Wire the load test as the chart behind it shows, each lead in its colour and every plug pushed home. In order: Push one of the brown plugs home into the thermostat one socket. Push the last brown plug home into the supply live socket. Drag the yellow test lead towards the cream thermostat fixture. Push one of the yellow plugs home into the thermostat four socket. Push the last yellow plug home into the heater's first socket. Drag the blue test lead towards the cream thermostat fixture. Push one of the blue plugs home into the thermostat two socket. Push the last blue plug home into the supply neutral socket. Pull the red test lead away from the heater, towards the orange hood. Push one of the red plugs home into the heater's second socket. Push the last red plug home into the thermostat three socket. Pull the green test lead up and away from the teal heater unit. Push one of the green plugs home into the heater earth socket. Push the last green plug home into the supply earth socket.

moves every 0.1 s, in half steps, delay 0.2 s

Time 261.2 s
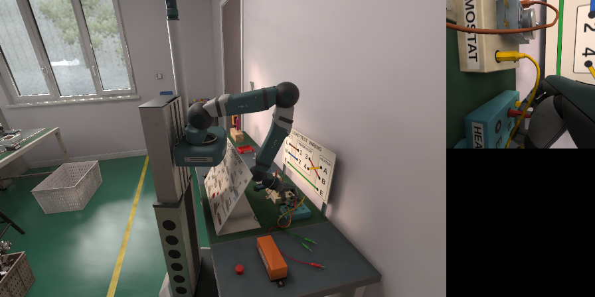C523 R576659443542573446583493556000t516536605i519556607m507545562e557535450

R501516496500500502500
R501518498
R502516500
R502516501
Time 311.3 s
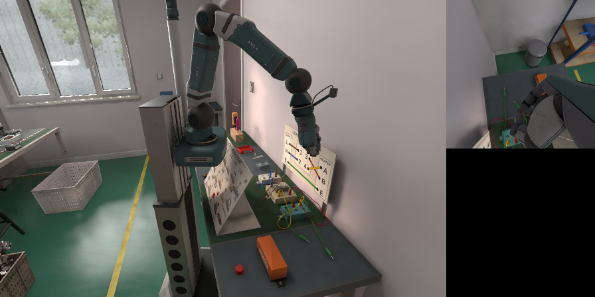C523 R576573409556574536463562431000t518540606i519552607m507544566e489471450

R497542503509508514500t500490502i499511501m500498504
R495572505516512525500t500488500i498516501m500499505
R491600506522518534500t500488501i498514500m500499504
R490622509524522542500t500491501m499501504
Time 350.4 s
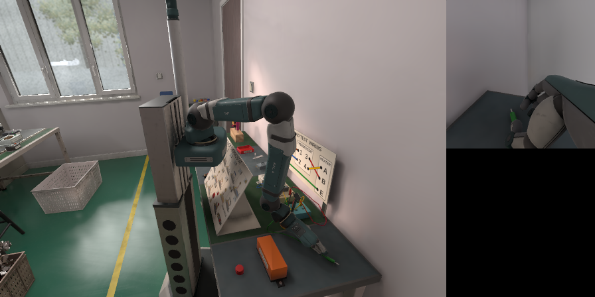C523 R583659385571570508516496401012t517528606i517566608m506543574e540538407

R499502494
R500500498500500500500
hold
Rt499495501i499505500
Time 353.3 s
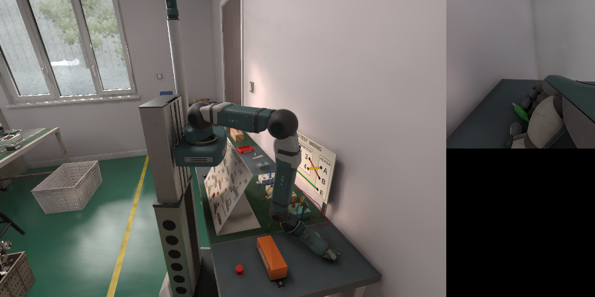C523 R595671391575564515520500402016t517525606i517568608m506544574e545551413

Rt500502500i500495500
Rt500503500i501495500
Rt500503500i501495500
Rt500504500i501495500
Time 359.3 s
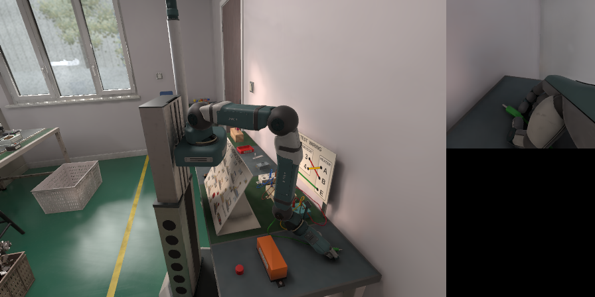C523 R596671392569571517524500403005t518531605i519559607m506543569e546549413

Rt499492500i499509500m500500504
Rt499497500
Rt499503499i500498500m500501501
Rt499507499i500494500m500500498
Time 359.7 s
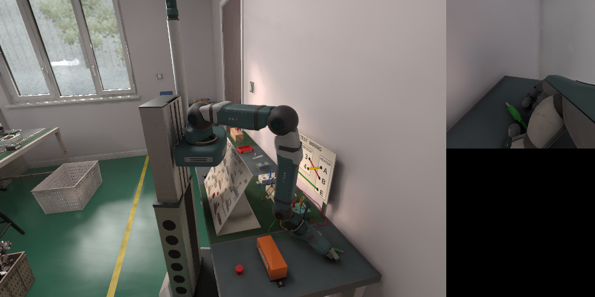C523 R596671392569571517524500403022t518520606i517573606m506543573e546548413

Ri501493500m500500497
Rt500505499m500500497
R500500502m500500497
R500498500t500503500i500498500m500500497
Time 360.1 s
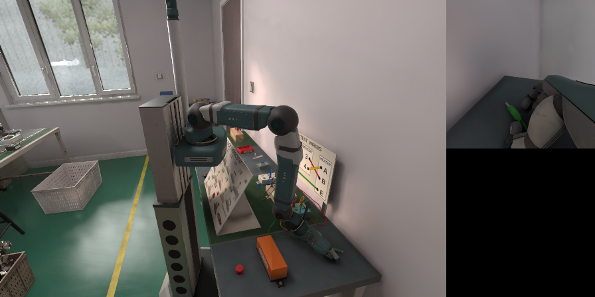C523 R596671391569571517524500403015t517525605i517568606m506543571e546548413

Rt500502500i500498500m500500497
R502498500500500498500t499497501i499502501m500500505
R504500499501502496500
R508500498501502496500t500497501
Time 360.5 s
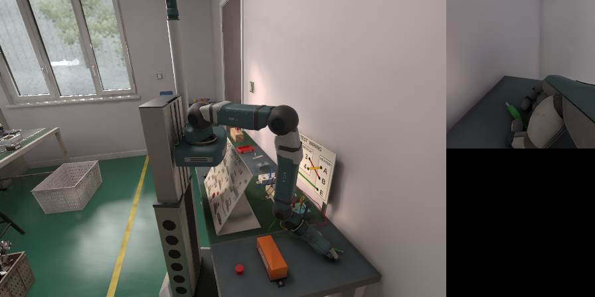C523 R596671391569571517524500403011t517529605i518565606m506543568e546548413

R510500498501502496500
hold
hold
hold
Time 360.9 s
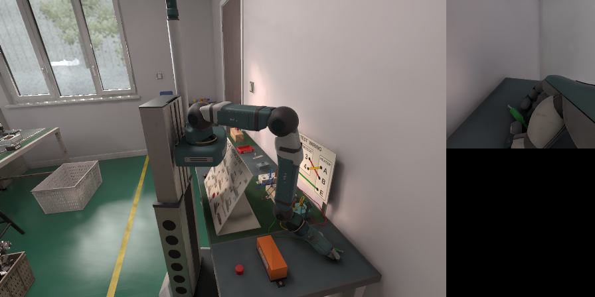C523 R598671391571568517523500403015t517525606i517568607m506543574e546549413

R503500505500498500500t500505500i500496500
R508502508
Ri500496500
R502504501i500495500
hold
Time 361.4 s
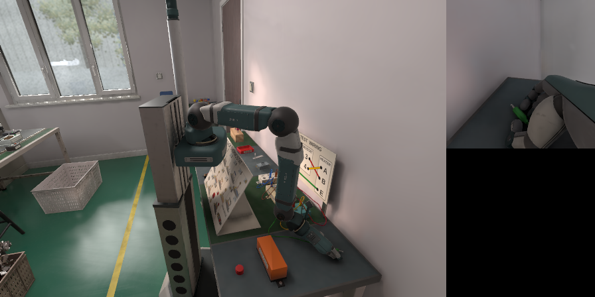C523 R599671392571568517524500403010t517529606i517565607m506543574e546550414

Rt500497500i501496500
Ri501495500
R500504502
R500504502i500496500
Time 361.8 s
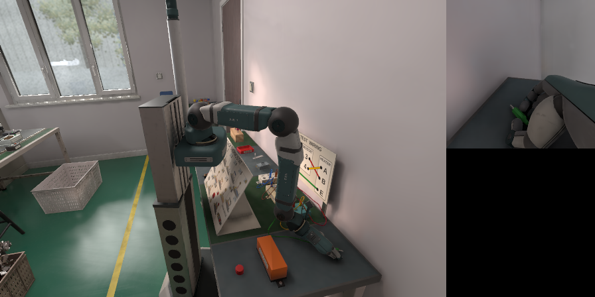C523 R599671392571568517524500403008t518529606i518562607m506543574e546550414

Ri500495500
hold
Ri500495500
Ri500495500
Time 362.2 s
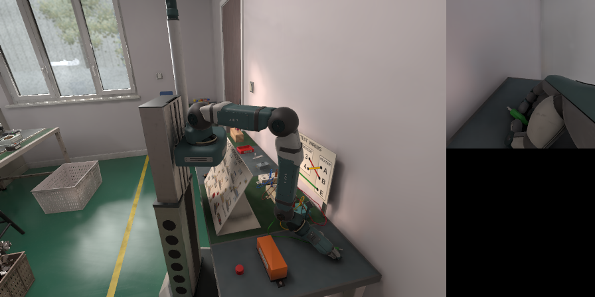C523 R599671392571568517524500403007t518528606i519557608m506543574e546550414

hold
Rt499502500i500499499
Rt500504499i501498498m500500498
Rt500505499i501497498m500500497
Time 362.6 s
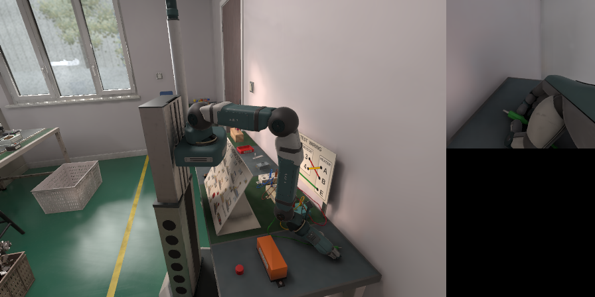C523 R599671392571568517524500403006t518528606i519553608m506543574e546550414

hold
Rt500504499i501495498m500500497
Rt500504499m500500497
Ri501494497m500500497
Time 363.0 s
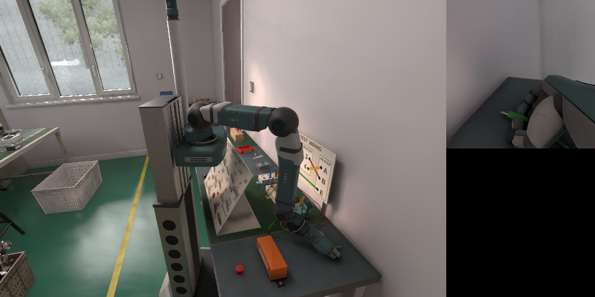C523 R599671392571568517524500403002t518532606i519554608m506544572e546550414

R500500502t500505498i501492496m500500497
R502486501t500508496i501488493m500500497
R500464502500500502500t500509495i501487492m500500497
R485440506498496509500t500506497i500489494m500500497
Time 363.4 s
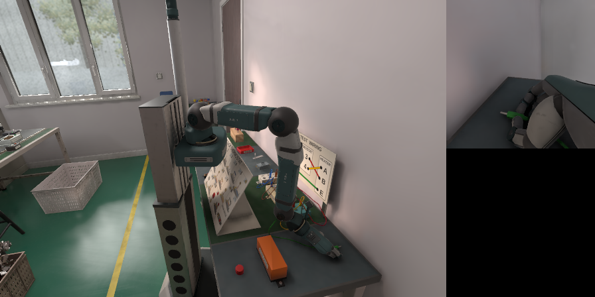C523 R599671392571568518524500403001t519534606i520554609m506544569e546550414

R467424510494490520500t500503498i500492496m500500497
R444418517490482537500t500504498i500491495m500500497
R423416524489472552500t500505497i499491494
R415416530489464558500t501506496i501489493m500501498
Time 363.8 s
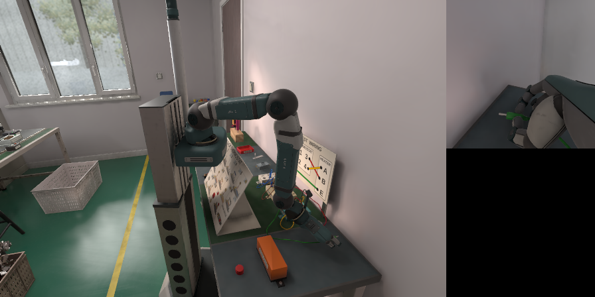C523 R594658394562576519529500404000t518534607i521554610m506544565e544536415

R416420534489456558500t501507495i501488492
R426430542488448554500t501509495
R437442547489442548500t501510494i503486491
R453454554487438540500
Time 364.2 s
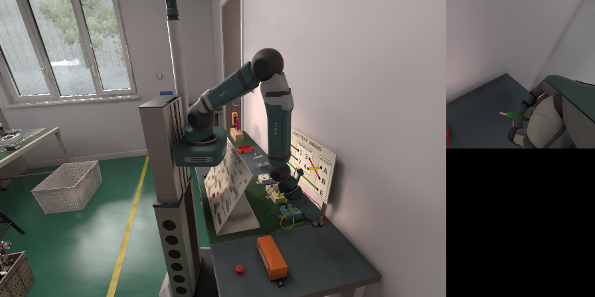C523 R574641400521595523553508415001t518534607i519554610m506545563e533507420

R465464560485434532500
R474474566484432526500
R481482570484430520500
R488488573483430516500
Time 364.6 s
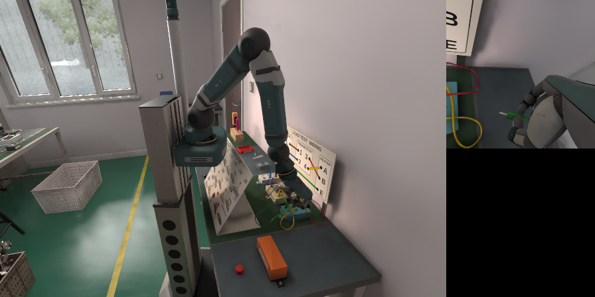C523 R563632411486598513582518445001t517534607i519554610m506545563e524492429

R491490576483430514500
R494492579482430512500
R492494582483430508500
R492496588483430508500
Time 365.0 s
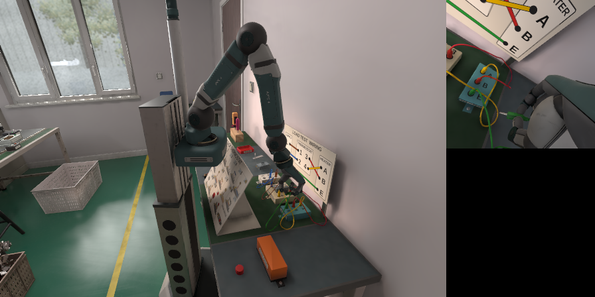C523 R560630426474596489596525490001t517534607i519554610m506545563e522487438

R491498594485430506500
R489502603487428505500
R489506611487428505500
R489508620489430505500t500509494
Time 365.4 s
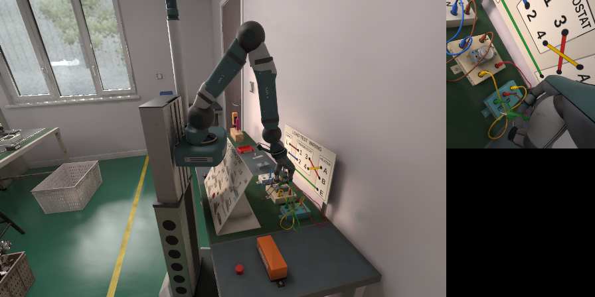C523 R558629443482592465588531537001t517534607i519554610m506545563e523485449

R488512626490430502500
R486514633491432498500
R484516635494436493500
R487520630498442484500
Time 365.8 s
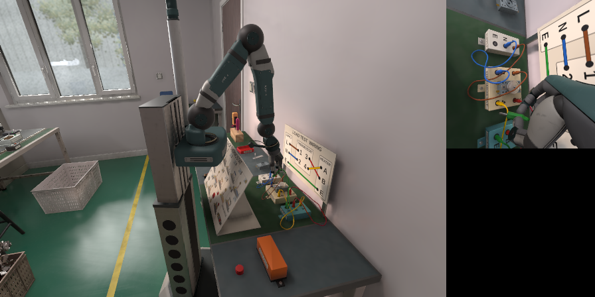C523 R557631466503588452557538573000t517534607i519554610m506545563e524486464

R492524623503450479500
R496528616508460480500
R503534608508468482500
R502540588508474482500
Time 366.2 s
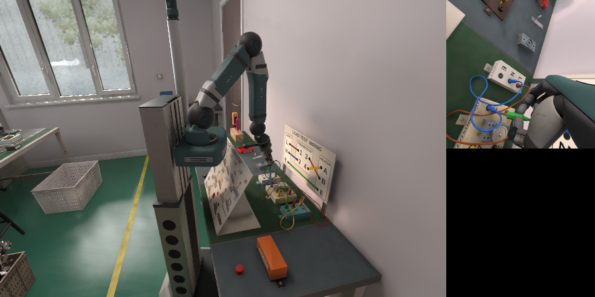C523 R556635492532585457527535590000t517534607i519554610m506545563e525490481

R499546566508480482500
R496546538509486484500
R496544517509490484500
R493540506507492484500t499507495i502487491
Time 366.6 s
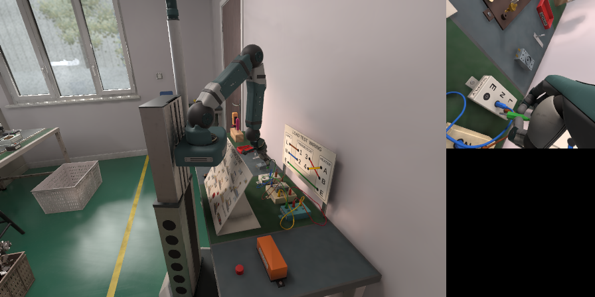C523 R558643508549581469515528595000t517534607i519554610m506545563e530501495

R495534503506494488500t499504497i502490493
R496520501503498493500t499503498i501492495
hold
hold
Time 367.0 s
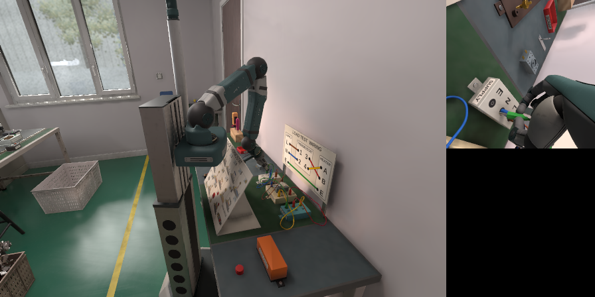C523 R557651510558577474512523597001t517534607i520554610m506545563e535513502

hold
R500500502
hold
hold
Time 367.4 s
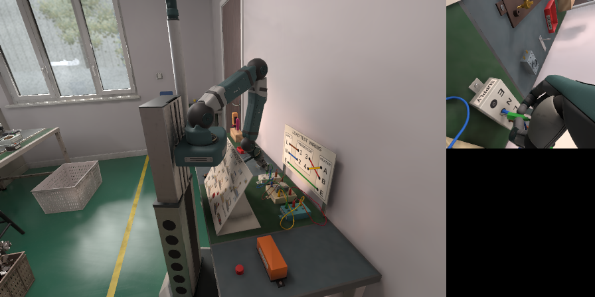C523 R557651510559577475512523597001t516534607i519554610m506545562e536515502

hold
hold
hold
hold
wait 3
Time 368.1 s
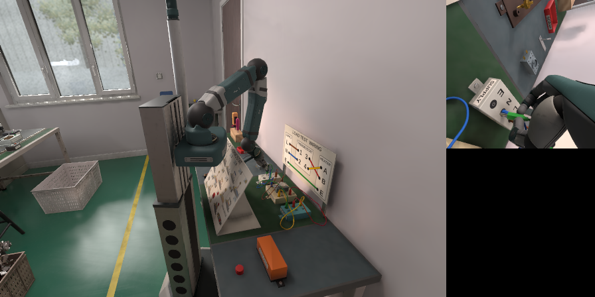C523 R557651510559577475512523597001t516534607i519554610m506545562e536515502

hold
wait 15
R494504499508506498500
R490508500516512498500
R488512501518514500500
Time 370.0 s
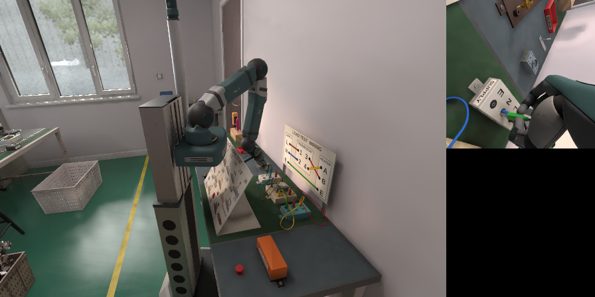C523 R557651510559577475513522597001t516534607i519554610m506545562e536515502

R490510500516514500500
R492506500510508500500
hold
hold
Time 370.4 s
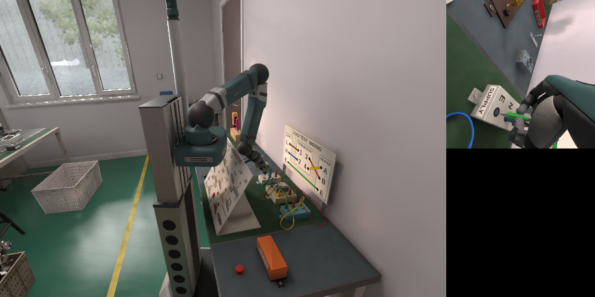C523 R555654510557580479522510597001t516534607i519554610m506545562e538520504

hold
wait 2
R500504500501500498500
R500506498503500495500
R500506500
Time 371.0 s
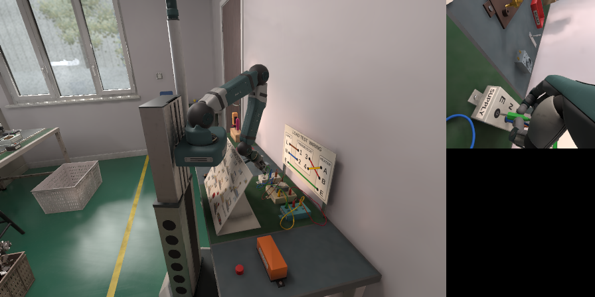C523 R554654510557580479523509597001t516534607i519554610m506545562e538521505

R500506500
R500506500
R500504500
R500504500
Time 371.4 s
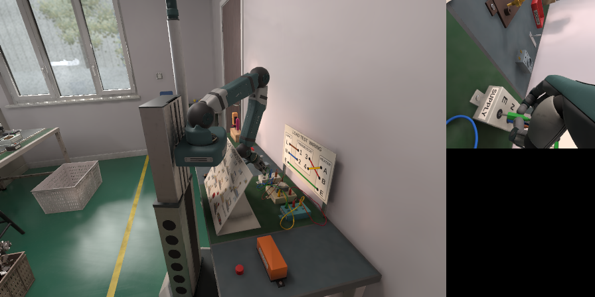C523 R554655510559579480523507597001t516534607i519554610m506545562e539524505

R500506500
hold
hold
hold
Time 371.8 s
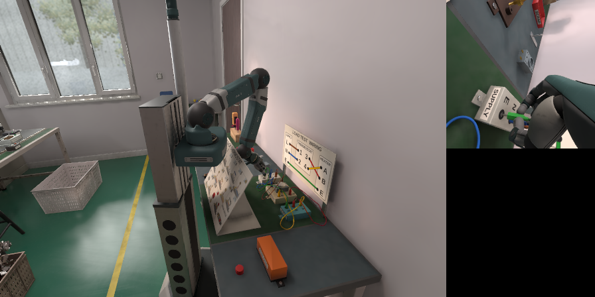C523 R555656510559579480523507597001t516534607i519554610m506545562e539525505

R494502499
R492502500502500501500
R494502499507508504500i502491494
R499500496512514507500t500505497i502489493
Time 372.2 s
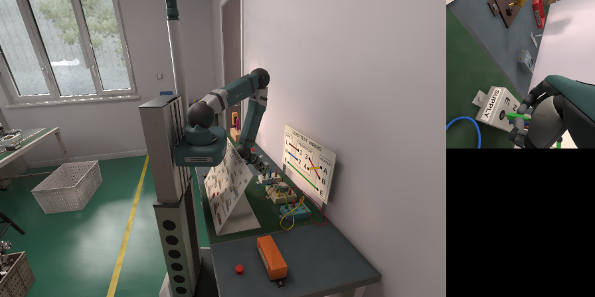C523 R554656510559579481523507597001t516534607i519554610m506545562e539525506

R501502496515514503500t501506496
R499504496514510499500t501507496i502488492
R497506497510508498500t501508495
R499508496508504498500t502509495i500487492
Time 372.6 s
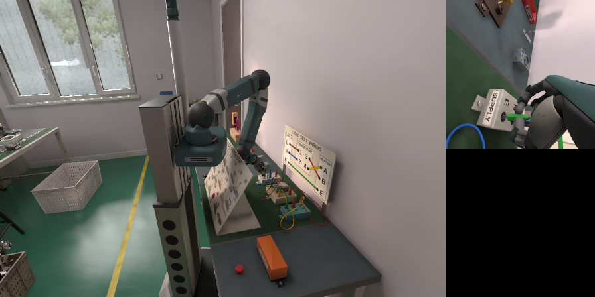C523 R553657510555582483531499595000t516534606i523553610m506545563e540526505

R501508498i503485490
R502506500
R502504500500500500500
hold
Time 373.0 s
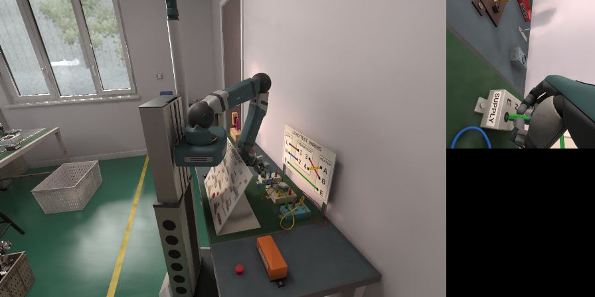C523 R553658509555582485534495594001t516534607i518554610m506545562e541530506

hold
R500508500t502511494i504483488
R500514500t502513492i504481486
R500516498t502514492
